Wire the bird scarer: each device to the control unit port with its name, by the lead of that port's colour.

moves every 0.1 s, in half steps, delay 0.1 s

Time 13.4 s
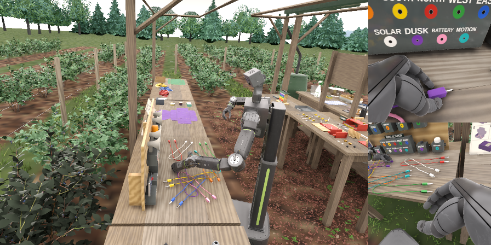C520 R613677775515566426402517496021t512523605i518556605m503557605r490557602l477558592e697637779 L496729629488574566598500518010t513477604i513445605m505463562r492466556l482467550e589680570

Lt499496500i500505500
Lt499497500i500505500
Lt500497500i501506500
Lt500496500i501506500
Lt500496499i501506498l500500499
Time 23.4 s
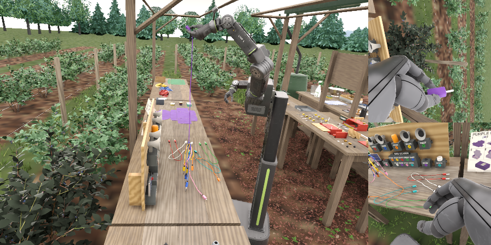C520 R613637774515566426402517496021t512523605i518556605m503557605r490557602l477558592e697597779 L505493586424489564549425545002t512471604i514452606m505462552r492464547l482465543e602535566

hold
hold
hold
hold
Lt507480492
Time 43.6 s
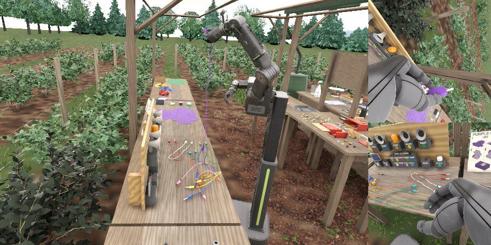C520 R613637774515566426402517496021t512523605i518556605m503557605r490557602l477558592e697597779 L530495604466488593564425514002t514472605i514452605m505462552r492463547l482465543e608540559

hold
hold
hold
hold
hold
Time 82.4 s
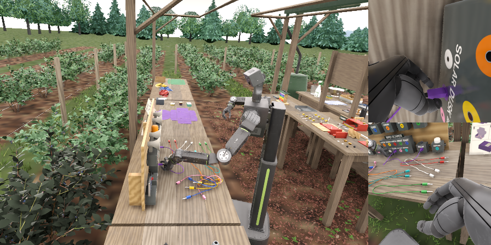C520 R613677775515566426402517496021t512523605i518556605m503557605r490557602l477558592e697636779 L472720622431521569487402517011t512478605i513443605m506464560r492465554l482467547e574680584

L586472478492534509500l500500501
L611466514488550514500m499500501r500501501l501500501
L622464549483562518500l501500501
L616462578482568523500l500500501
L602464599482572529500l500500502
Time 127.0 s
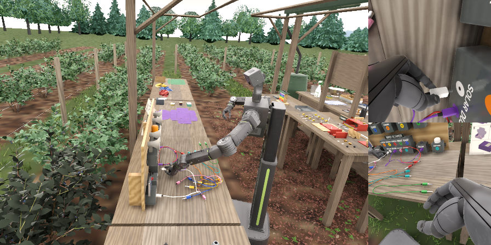C520 R613677775515566426402517496021t512523605i518556605m503557605r490557602l477558592e697636779 L478720608430518569491402516001t511471604i514451606m506462553r492464547l482465543e569651565

hold
hold
hold
hold
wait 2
L503498500
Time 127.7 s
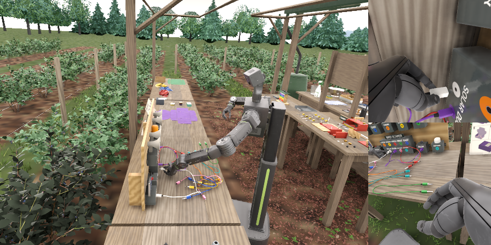C520 R613677775515566426402517496021t512523605i518556605m503557605r490557602l477558592e697636779 L477720608430518569491402516001t511471605i514451606m506462553r492464547l482465543e569651565

hold
L503498500
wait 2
L497498500499500496500
L492498499501498492500
L488500501
L490502503501500494500
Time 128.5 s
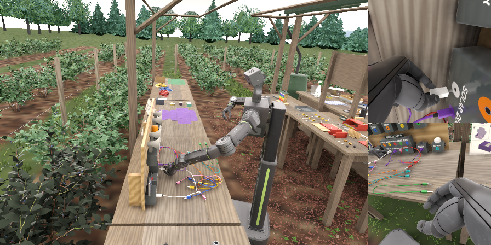C520 R613677774515566426402517496021t512523605i518556605m503557605r490557602l477558592e697636779 L476720608430520569488402516001t511471605i514451606m506462553r492464547l482465543e568651566

L491502502
L494502502
L494500502
L493498500500498497500
L493496500499498496500
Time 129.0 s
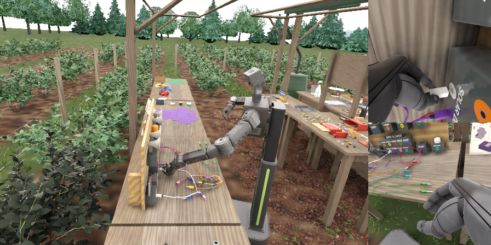C520 R613677774515566426402517496021t512523605i518556605m503557605r490557602l477558592e697636779 L475721609431522569485402516001t511471604i514451606m506462553r492464547l482465543e566652568

L492496499499498496500
hold
hold
hold
hold
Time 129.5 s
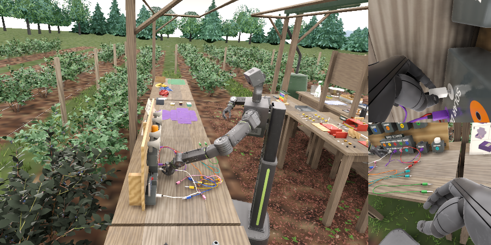C520 R613677775515566426402517496021t512523605i518556605m503557605r490557602l477558592e697636779 L474721608431523568484403516001t510470604i514451606m506462553r492464547l482465543e565652569

hold
hold
hold
L493498500500500497500
L488496501501498494500t506474488i505528486
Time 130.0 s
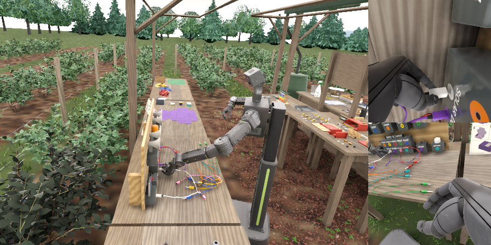C520 R613677775515566426402517496021t512523605i518556605m503557605r490557602l477558592e697636779 L474721608431523568483403516001t510470604i514451606m506462553r492464547l482465543e565652569

L484496502501498492500t506472487i505529484
L483494500501498492500
L481494502501498492500
L478494501501498492500
L478496501
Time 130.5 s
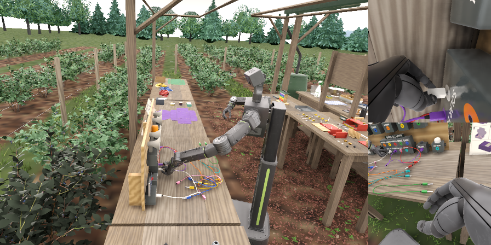C520 R614677774515566426402517496021t512523605i518556605m503557605r490557602l477558592e697636779 L472720608432527568477404516000t507468603i514450606m506462553r492464547l482465543e563652571

L480500500501498494500
hold
hold
hold
L487500502
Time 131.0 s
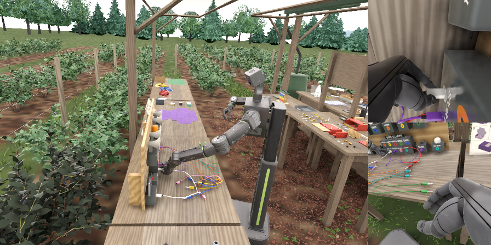C520 R614677774515566426402517496021t512523605i518556605m503557605r490557602l477558592e697636779 L471720608432529567474405515000t505468603i513451606m506462553r492464547l482465543e562653573

Lt511475488i506530484
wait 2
Rt500496501i499505502m500497498r500499499
Rt500487501i498516502m501487489r501490494l501496499
Rt500475500i496526500m501480474r501480480l504481490
Rt501472498i496527497m501483463r502478464l506474473 Lt512475488
Rt501478497m501494472r501487460l505479465
Rr501496476l502493471
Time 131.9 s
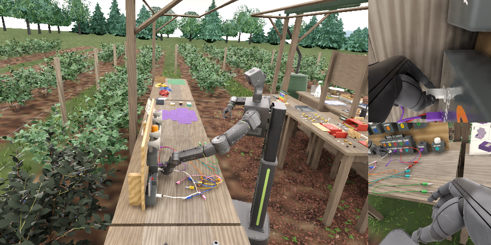C520 R614676774515566426402517496049t512498605i514584605m504536574r491534575l482535575e697636779 L471720608432529567474405515000t506468603i513451606m506462553r492464547l482465543e562653573

Rt500495499m501499495l500500483
Ri500501500m500499496r500500498l500501495
Rr500500498l500500498
Rr500501497l500500498 Lt513475488
Rr500500498 L490500503
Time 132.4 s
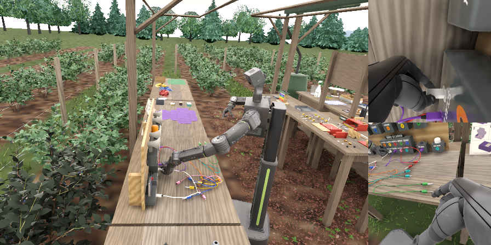C520 R614677774514566426402517496060t513489603i513589604m505536562r492533557l482533552e697636779 L471720608432529567474405515000t506468603i513451606m506462553r492464547l482465543e562653573

Rr500500499 L500500500
L512500496t510481493i504523490e510486483
L513500498t503493498i501508497
Lt499500500i500499500
Lt498500499i499498500
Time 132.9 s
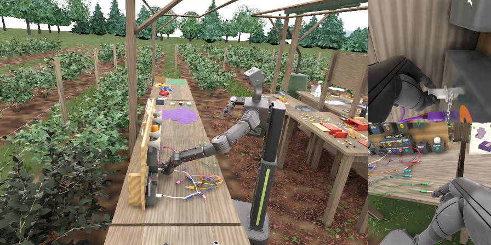C520 R613677775515566426402517496060t513490603i513589604m505536562r492533556l482533550e697636779 L472721608432529567474405515002t507470604i513450606m506462553r492464547l482465543e562651571

Lt499500499i499498500
L506498498t499501499i499498500
Lt501505500i499494500m500500501r500501501l500500501
Lt504508501i500494499m500499503r500502503l501502502
Lt505505501i500496499m500500504r500501505l500501504
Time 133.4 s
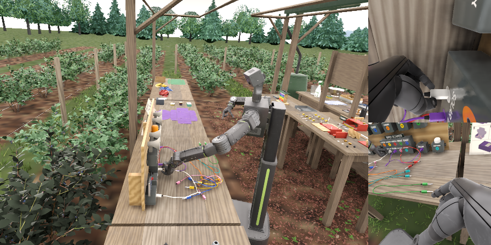C520 R613677775515566426402517496060t513490603i513589604m505536562r492533556l482533550e697636779 L473720608432529567474405515009t507475603i512444606m506462554r492465548l482466544e563651571

Lt505503501i500499499m500501507l500501503
R498500497t500502501i500497501 L502496496r500500502
R482502483503498498500t500508501i500492501 L510492480500502503500i500501500m500500503r500500503l500500501
R464508465505498494500t500512501i500488501 L523484460500504503500t501500500m499500502l500500501
R438512441508496491500t500512501i500489501 L551480444496512505500
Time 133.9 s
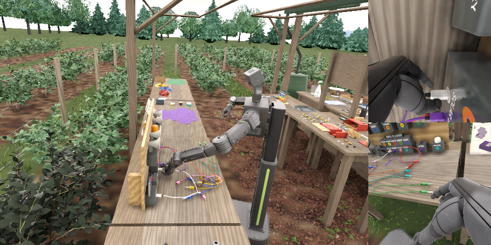C520 R610677772517566427402519495048t513497604i513579605m505536562r492533556l482533550e695635781 L475719604432528568475404516012t512478604i513443605m505463561r492466554l482467547e564650569

R418518421510496490500i500488500e435486546 L581476442494524505500r500500502l500500501
R402524403512494489500i500488500e406482558 L614470445492536509500m500500501l501501503
R393528391512494489500t500503498i500490499e382480563 L634462452488548514500m500500501
R390532380511494492500t500507499i500489500 L641454461486558521500
R391534375511494494500t500509500i500490500 L640448470482564526500
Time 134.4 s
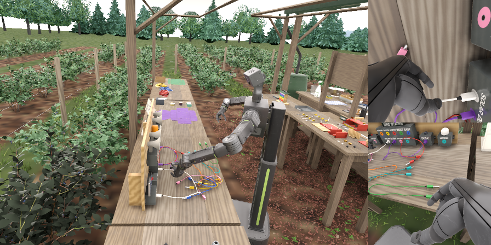C520 R592682755525570433404527493031t513506605i513564605m505536562r492533556l482533550e677631792 L495714595447529580487404526012t512478604i513443605m505463562r492466555l482468550e579640554

R393536371507494500500t500510500i500496500 L627444479481566532500
R396538368506494501500t500511500i500495500 L614440485480568537500
R401540365504496505500t500510500e317486513 L600440490481566542500
R403540361500498507500t500508498i501488497m500500499r500500499l500500499 L592440493482566543500
R406540358500500510500t500501500i500499500m500501500 L585440496484564545500
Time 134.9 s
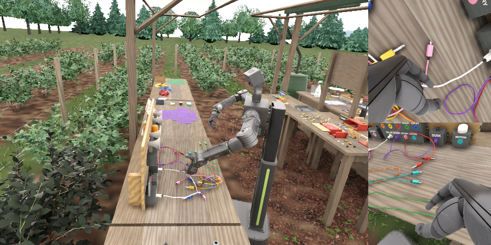C520 R572690729528572437404528490012t513521605i513555605m505536562r492533556l482533550e642628797 L518703592478532592524410537012t512478604i513444605m505463562r492466555l482468550e594625546

R410542357498500511500t500502499i500498499 L582440499483564548500
R415540356498502514500t501516496i502487496m500500499r500501499l500500499 L578440501483564548500
R419540353496504515500t500501500i499502500m500500501r500500501l500500501 L575442504484562549500
R422538353496506518500t500505499i500496499m500499500r500501500l501500500 L574442505484562549500e578482491
R425538351497510520500t499492502i498511503m500500501r500500501l500500501 L572444506486560551500e578488494
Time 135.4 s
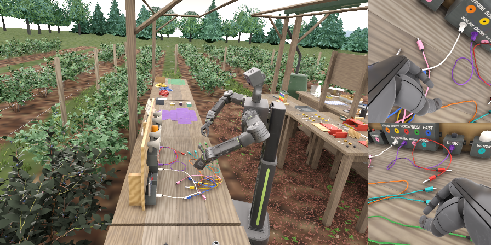C520 R554699701522574436403521490004t513527603i514550604m505537562r492534555l482533550e610634787 L534692592505541591565429528012t512478604i513444605m505463562r492466555l482468550e608616544

R427538350496512521500 L572446506486560551500
R430536350496516521500 L573448508487558552500
R435534356496518521500e438620391 L574450509487558552500
R443530368497520520500e451610389 L573452510487556552500
R452524386499518518500e463590398 L566456511489552548500
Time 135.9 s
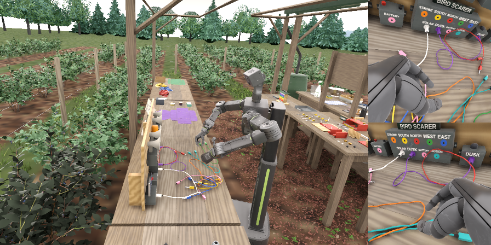C520 R540707670506575434400507499012t512522604i513556606m505537563r492534556l482533550e595656768 L550681593523556579593462499012t512478604i513444605m505463562r492466555l482468550e625615544

R462520406499516516500e474574409 L558462511490546543500
R473514430500514513500e484554429 L546470508491536534500
R482510453500510510500 L536478508495528526500
R491506474
L512492503499510508500
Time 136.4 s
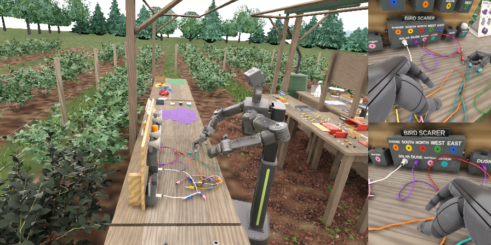C520 R534709658497575434400500505012t512522604i513556606m505537563r492534556l482533550e591666754 L557677595527565571596481481012t512478604i513444605m505463562r492466555l482468550e635617545

hold
L504498502
hold
hold
R503498500
hold
hold
hold
R502498503
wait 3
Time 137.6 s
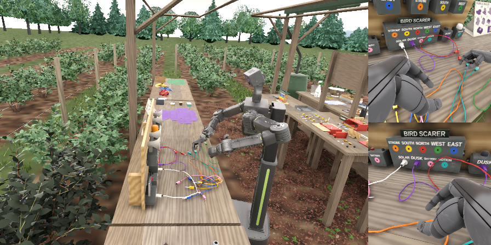C520 R534709658496575434400500506012t512522604i513556606m505537563r492534556l482533550e591667754 L557677595527566570596482479012t512478604i513444605m505463562r492466555l482468550e636617546

hold
R503500500 B500506506
B500517517
B501530530
B501540540
B500548548
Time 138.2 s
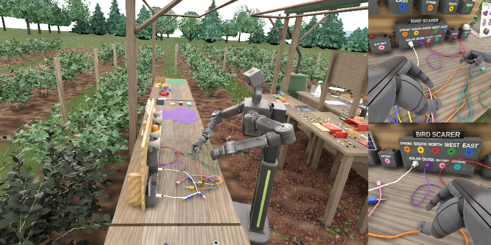C520 R532709639501574433400500498012t512522604i513556606m505537563r492534556l482533550e581667738 L560677578522566572598482487012t512478604i513444605m505463562r492466555l482468550e642617534

B499553553
L506498501 B499555555
B500554553
B500549549
B500542542
